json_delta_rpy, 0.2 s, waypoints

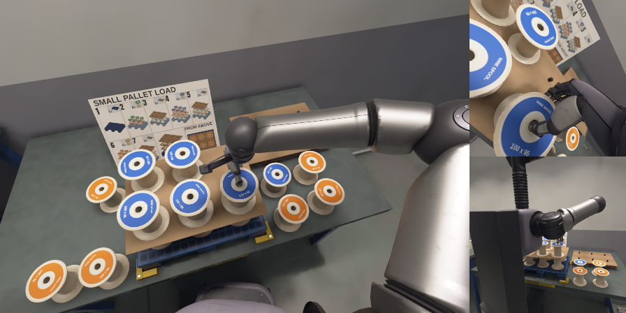R 409 22 258, -29 -16 -94, 89 33 -33, 51, tips 13 4 104, 18 69 105, 3 67 105, -11 69 102. Base. Camera 123 4 758, 57 4 -82, 7 -100 0

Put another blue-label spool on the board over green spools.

{"arm": {"position": {"x": -0.3, "y": -0.4, "z": 13.8}, "rotation": {"roll": 0.4, "pitch": 0.0, "yaw": 0.0}, "grip": 0.66, "thumb": {"thumb_x": -0.1, "thumb_y": 0.8, "thumb_z": 0.7}, "index": {"index_x": 0.0, "index_y": 1.6, "index_z": -0.1}, "middle": {"middle_x": 0.0, "middle_y": 4.6, "middle_z": 0.0}, "ring": {"ring_x": 0.1, "ring_y": 2.2, "ring_z": -0.2}}, "base": {"forward": -0.1, "left": -0.7, "turn_left": 0.0}}
